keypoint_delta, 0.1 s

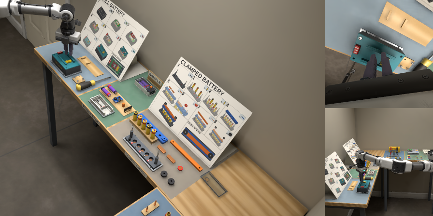R -305 1024 1384, 0 100 0, 98 0 -18, 13. Base. Camera 1111, 12 69 72, 99 -17 0

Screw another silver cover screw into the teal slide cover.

R507500484497500483504500516 B500500500
